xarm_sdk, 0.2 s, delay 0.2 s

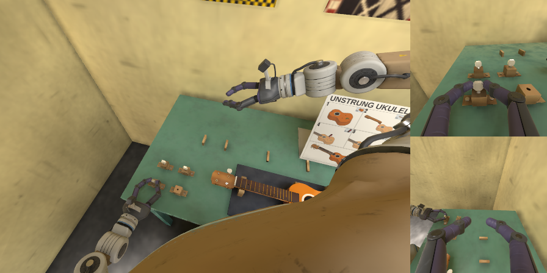R 400 -294 329, 63 62 -47, 70 -71 0, 27, tips 0 -22 146, 0 21 146. L 389 32 36, 69 -68 -26, -71 -71 0, 15, tips 0 15 146, 0 -17 146. Base. Head -28 54. Camera 77 -37 685, 51 -27 -81, -47 -88 0
right.set_servo_cartesian([399.5, -293.9, 329.4, -179.7, -62.0, 44.5])
right.set_gripper_position(181)
right.move_thumb(0.0, -22.0, 145.8)
right.move_index(0.0, 21.4, 146.2)
left.set_servo_cartesian([388.6, 31.8, 35.5, -179.9, -75.1, -44.9])
left.set_gripper_position(104)
left.move_thumb(0.0, 15.4, 146.1)
left.move_index(0.0, -16.6, 146.4)
base.move(0.0, 0.0, 0.0)
head.move(-28.1, 54.2)

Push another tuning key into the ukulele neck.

right.set_gripper_position(182)
right.move_thumb(0.0, -22.1, 145.8)
right.move_index(0.0, 21.5, 146.1)
left.set_servo_cartesian([389.1, 31.7, 42.4, -179.9, -75.1, -45.0])
left.set_gripper_position(3)
left.move_thumb(0.0, 2.1, 140.8)
left.move_index(0.0, 2.3, 138.0)
